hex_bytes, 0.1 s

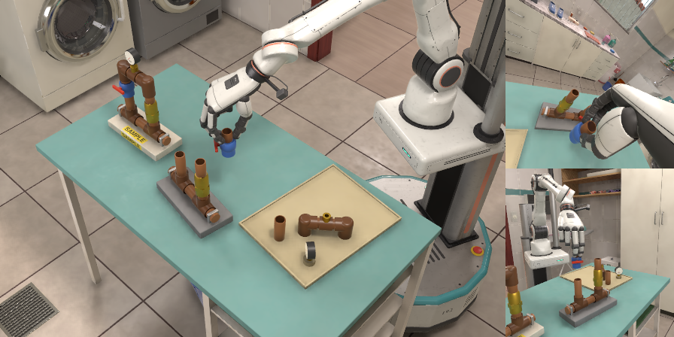R -65 1161 1266, -2 100 3, -98 -2 -18, 19, tips 21 46 176, 33 86 178, 8 86 177, -14 61 80, -31 60 72. Base. Camera 1397, 0 71 70, 100 0 0

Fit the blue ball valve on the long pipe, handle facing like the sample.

7D58997D27F480071EF75800800800800800800800800800800800800800800800800800800
